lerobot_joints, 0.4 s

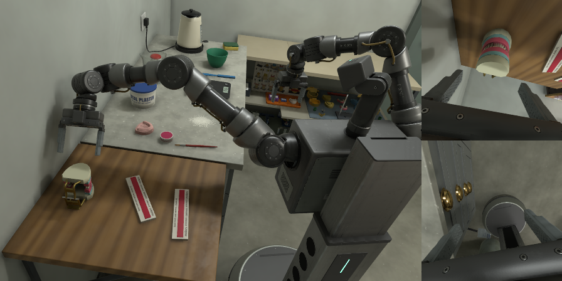R joints 149 -14 -130 90 -28 57 -154, 453 60 120, 0 0 -100, 0 -100 0, 110. L joints -40 135 -62 58 -64 61 42, 101 839 136, -69 9 -71, -14 -99 0, 99. Torso joints 569. Base. Camera -655 600 774, 77 -16 -61, -13 -99 10
{"right_j1.pos": 149.4, "right_j2.pos": -13.8, "right_j3.pos": -130.2, "right_j4.pos": 89.6, "right_j5.pos": -28.2, "right_j6.pos": 57.3, "right_j7.pos": -154.5, "right_grip.pos": 100, "left_j1.pos": -39.7, "left_j2.pos": 134.9, "left_j3.pos": -61.9, "left_j4.pos": 58.0, "left_j5.pos": -64.2, "left_j6.pos": 61.4, "left_j7.pos": 42.0, "left_grip.pos": 90, "t1.pos": 569.5, "forward.pos": 0.0, "left.pos": 0.0, "turn_left.pos": 0.0}

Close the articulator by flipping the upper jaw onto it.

{"right_j1.pos": 149.3, "right_j2.pos": -13.9, "right_j3.pos": -130.3, "right_j4.pos": 89.5, "right_j5.pos": -28.2, "right_j6.pos": 57.4, "right_j7.pos": -154.5, "right_grip.pos": 100, "left_j1.pos": -35.6, "left_j2.pos": 136.1, "left_j3.pos": -66.6, "left_j4.pos": 52.7, "left_j5.pos": -62.4, "left_j6.pos": 71.4, "left_j7.pos": 38.4, "left_grip.pos": 90, "t1.pos": 569.4, "forward.pos": 0.0, "left.pos": 0.0, "turn_left.pos": 0.0}
